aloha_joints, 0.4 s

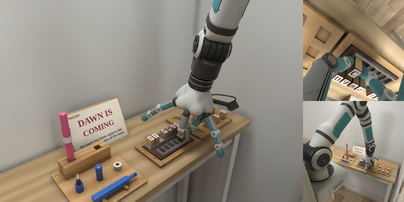R joints 2 47 112 28 14 -117, 568 9 39, 16 10 -98, 2 99 11, 80, tips 0 -13 146, 110 -36 130, 6 12 147, -69 95 130, -112 -36 129. Torso joints 767. Base. Camera 118 361 420, 78 -43 -45, -47 -88 1
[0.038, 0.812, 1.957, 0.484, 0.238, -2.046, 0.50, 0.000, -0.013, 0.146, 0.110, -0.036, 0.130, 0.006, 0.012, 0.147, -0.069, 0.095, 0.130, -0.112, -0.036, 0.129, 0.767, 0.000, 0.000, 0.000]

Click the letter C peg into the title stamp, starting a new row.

[0.038, 0.829, 1.949, 0.499, 0.231, -2.062, 0.51, 0.000, -0.017, 0.148, 0.112, -0.036, 0.129, 0.008, 0.005, 0.145, -0.069, 0.094, 0.130, -0.111, -0.037, 0.130, 0.767, 0.000, 0.000, 0.000]
